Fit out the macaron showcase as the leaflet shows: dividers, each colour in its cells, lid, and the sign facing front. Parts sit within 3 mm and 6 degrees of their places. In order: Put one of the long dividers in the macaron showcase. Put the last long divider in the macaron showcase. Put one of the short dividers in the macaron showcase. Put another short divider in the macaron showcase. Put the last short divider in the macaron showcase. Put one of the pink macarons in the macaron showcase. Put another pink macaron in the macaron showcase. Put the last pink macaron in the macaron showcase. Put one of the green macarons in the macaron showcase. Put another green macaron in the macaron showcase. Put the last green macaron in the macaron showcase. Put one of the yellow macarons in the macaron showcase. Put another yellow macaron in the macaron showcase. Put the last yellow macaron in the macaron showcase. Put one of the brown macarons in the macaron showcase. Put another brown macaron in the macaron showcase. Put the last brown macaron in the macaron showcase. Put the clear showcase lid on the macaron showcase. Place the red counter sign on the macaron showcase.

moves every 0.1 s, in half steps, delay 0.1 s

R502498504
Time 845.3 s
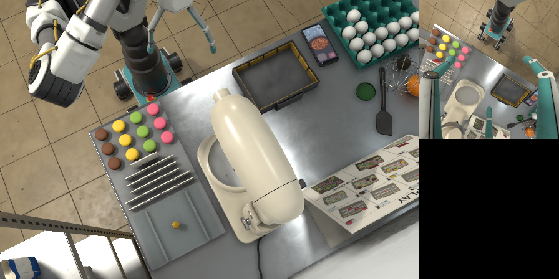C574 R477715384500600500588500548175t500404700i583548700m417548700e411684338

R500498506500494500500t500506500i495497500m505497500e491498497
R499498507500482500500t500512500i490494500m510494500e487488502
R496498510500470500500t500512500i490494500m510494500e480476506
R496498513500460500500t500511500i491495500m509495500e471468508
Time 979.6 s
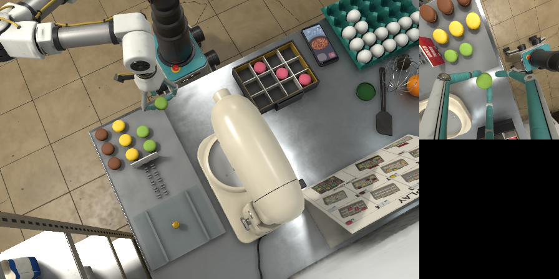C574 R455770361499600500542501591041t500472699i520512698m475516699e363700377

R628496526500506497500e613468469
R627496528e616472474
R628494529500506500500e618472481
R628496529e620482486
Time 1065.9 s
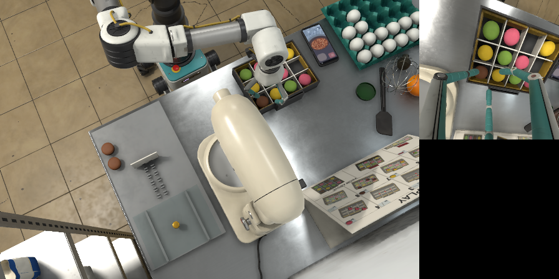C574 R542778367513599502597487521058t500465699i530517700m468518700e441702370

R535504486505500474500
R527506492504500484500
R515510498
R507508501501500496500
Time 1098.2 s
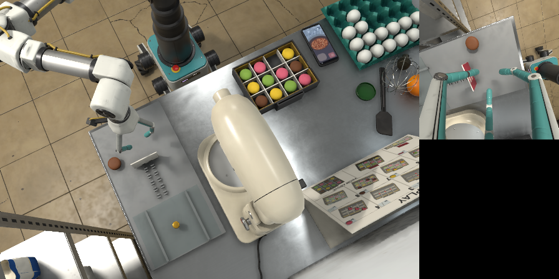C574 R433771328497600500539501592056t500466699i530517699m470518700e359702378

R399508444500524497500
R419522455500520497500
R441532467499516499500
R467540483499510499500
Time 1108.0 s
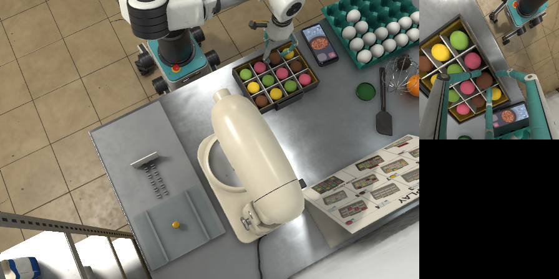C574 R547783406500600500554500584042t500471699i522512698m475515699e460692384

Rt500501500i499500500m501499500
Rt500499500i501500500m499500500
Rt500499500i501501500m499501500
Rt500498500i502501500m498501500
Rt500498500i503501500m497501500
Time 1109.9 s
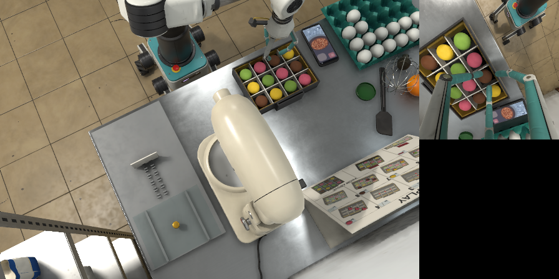C574 R547779406500600500554500584036t500476699i521512699m478513700e459689385

R427458446500494500500t500502500i499499500m502499500e425484463
R408476434500492500500t500502499i497498499m504498499e406492454
R400488426500490500500t500502499i496498499m504498499e396498453
R401496427501490501500t500500501i501501501m500500501e397502459
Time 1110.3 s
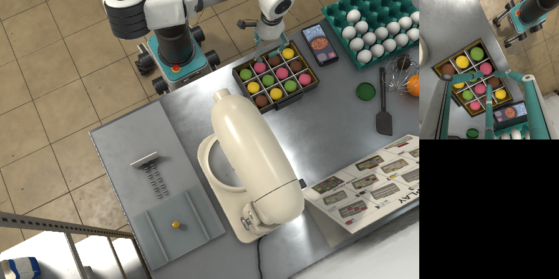C574 R536771397500600500552500586031t500478699i518510699m481511699e446685380

R432498450m498501501
R465498479
hold
R502498504i501500500
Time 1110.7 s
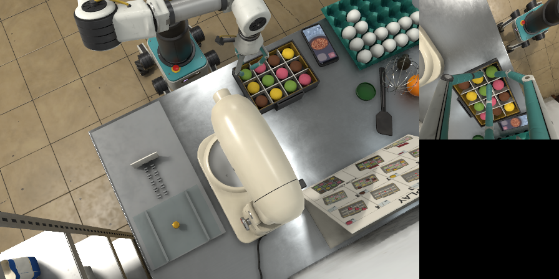C574 R522770387501600501548499588031t500478700i519511700m481511699e432685374

hold
B501500500
B507494500
B519483500
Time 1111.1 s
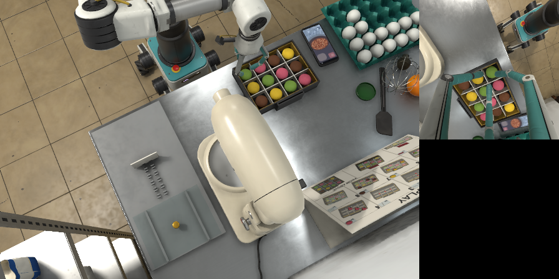C574 R523770387500600500548500588032t500478700i519511700m481511699e433685374

B529474500
B534469500
B532470500
B525478500
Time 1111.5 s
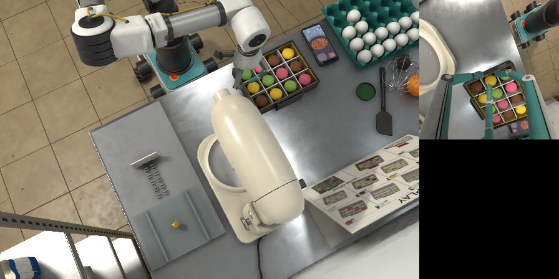C574 R520771373499600500548500588032t500478700i519511700m481511699e429685360

B513491500
hold
hold
hold
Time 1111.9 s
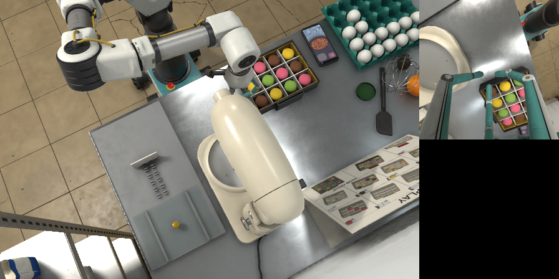C574 R516770363500600501548499588032t500478700i520511700m481511699e428685351

hold
hold
hold
hold
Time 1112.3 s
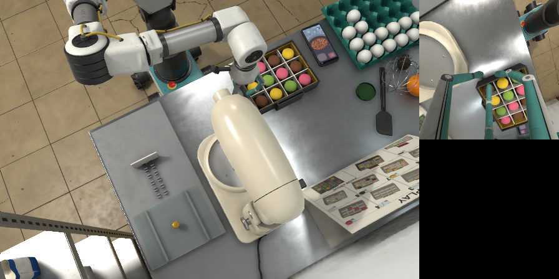C574 R518771365500600500548500588032t500478700i520511700m481511699e428685352

hold
hold
hold
R487498505
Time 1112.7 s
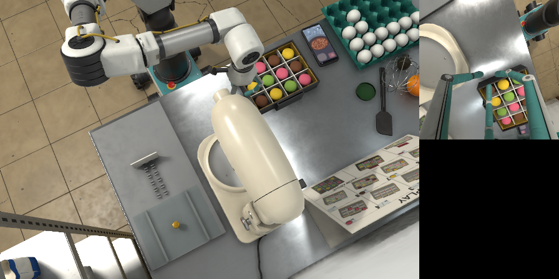C574 R517770364500600500548500588032t500478700i520511700m481511699e427685351

R471498508
R449496510
R435496511500498500500
R414496505500496500500e416496488
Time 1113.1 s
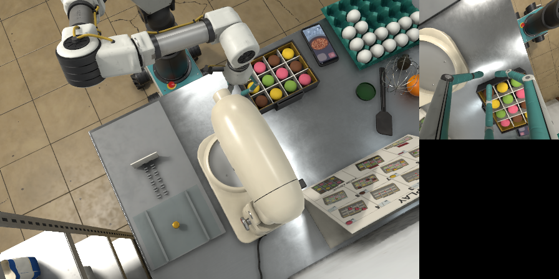C574 R513770365500600500548500588032t500478700i520511700m481511699e423685350

R398498495500492500500e399498488
R386498479500490500500e383508487
R382498459500488500500e378518491
R390498436500488503500e381526493
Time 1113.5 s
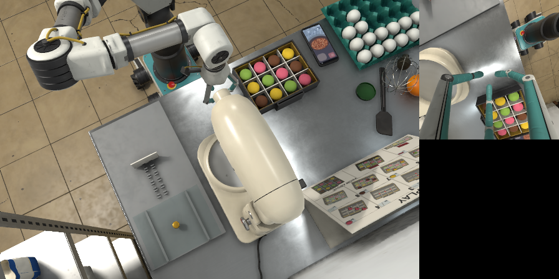C574 R496770364501600500544500590032t500478700i520511700m481511699e406684348

R402500417500486503500e392534496
R424498400500486503500e416536496
R441498388499484501500e439538495
R456498377499484501500e457532496
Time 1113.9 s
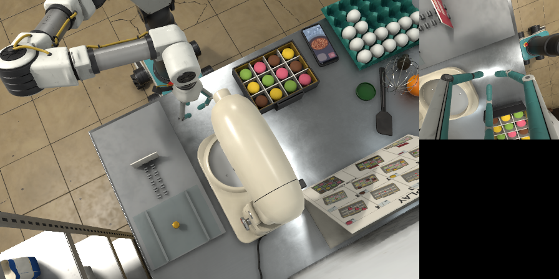C574 R478770350501600500537499593032t500478700i520511700m481511699e387689347

R467498374499484501500e476530494
R475498371499484501500e495528490
R482498372499484501500e508526488
R488496369497484500500e518518489
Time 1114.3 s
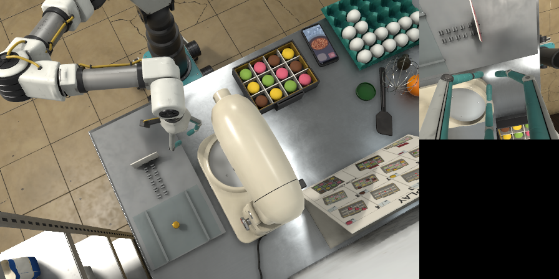C574 R471770327500600501527499596032t500478700i520511700m481511699e382694346

R492498370497484500500
R494496369497484500500
R494498369497486500500
R494496369497486500500e564522483
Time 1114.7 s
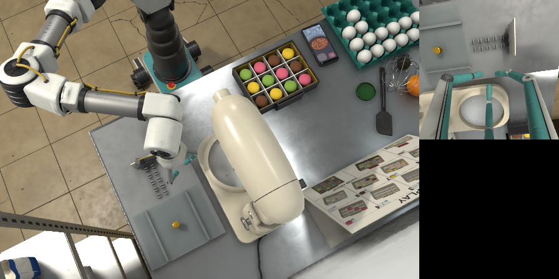C574 R469770304500600501518499598032t500478700i520511700m481511699e387698344

R494498371497488500500e573518489
R495500376497488500500
R494504383497490500500
R496512401497492500500
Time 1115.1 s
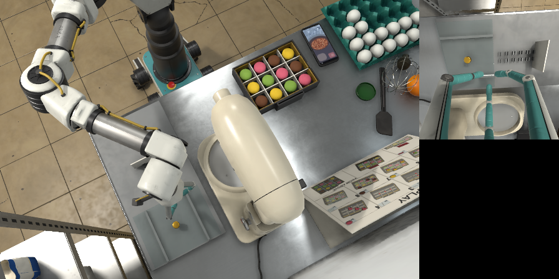C574 R468770280500600501510499600032t500478700i520511700m481511699e400701342

R497522424496494502500
R498532455496496502500
R499536480
R498534496
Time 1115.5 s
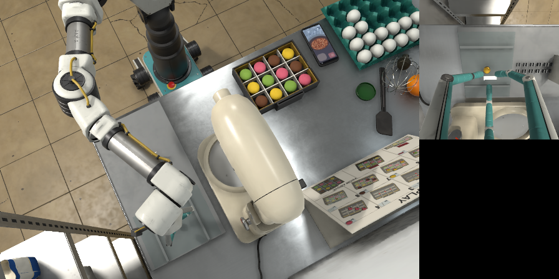C574 R468774265500600501506499600032t500478700i520511700m481511699e415707341

R500528503
R502520504
R502514504
hold
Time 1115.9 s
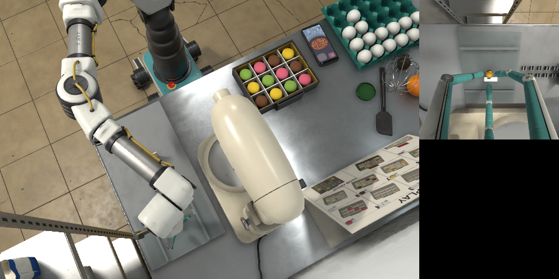C574 R467780264500600500505500600032t500478700i520511700m481511699e415710340

hold
hold
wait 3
R497496506
hold
